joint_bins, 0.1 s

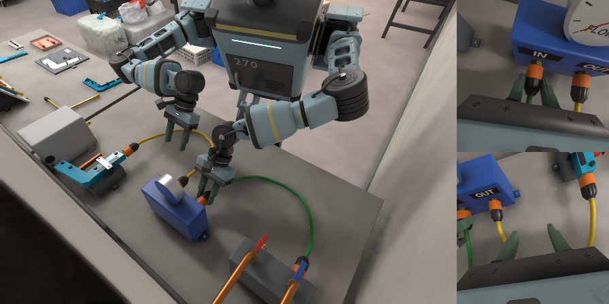R joints 99 37 -78 123 -132 103 93, 500 -158 118, 50 -14 -86, -27 -96 0, 58. L joints 123 13 -115 87 60 -53 -104, 624 11 67, 56 -14 -82, -25 -97 -1, 31. Torso joints 402. Base. Camera 940 236 718, -59 -27 -76, -38 92 -3

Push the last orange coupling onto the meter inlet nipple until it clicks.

128 128 128 128 128 128 128 134 128 127 128 126 129 128 126 0 128 128 128 128
